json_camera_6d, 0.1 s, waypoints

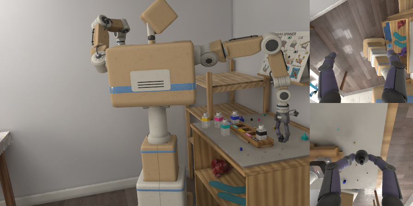R 660 184 1474, 8 97 25, 14 23 -96, 28, tips 0 -21 146, 0 23 146. L -216 -240 1952, 8 97 24, 99 -4 -16, 126, tips 0 75 146, 0 -74 147. Base. Camera 679, -8 -97 -24
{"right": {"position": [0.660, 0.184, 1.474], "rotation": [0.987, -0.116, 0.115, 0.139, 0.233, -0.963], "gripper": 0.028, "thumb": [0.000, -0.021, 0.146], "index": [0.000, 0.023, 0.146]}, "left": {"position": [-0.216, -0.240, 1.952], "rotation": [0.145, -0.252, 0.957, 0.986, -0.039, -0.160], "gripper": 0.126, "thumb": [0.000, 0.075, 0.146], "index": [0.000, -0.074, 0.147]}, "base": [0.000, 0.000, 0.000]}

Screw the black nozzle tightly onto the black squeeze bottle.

{"right": {"position": [0.639, 0.152, 1.498], "rotation": [0.854, -0.196, 0.482, 0.514, 0.171, -0.841], "gripper": 0.013, "thumb": [0.000, -0.007, 0.141], "index": [0.000, 0.002, 0.138]}, "left": {"position": [-0.215, -0.240, 1.952], "rotation": [0.145, -0.252, 0.957, 0.986, -0.040, -0.160], "gripper": 0.126, "thumb": [0.000, 0.075, 0.146], "index": [0.000, -0.074, 0.147]}, "base": [0.000, 0.000, 0.001]}
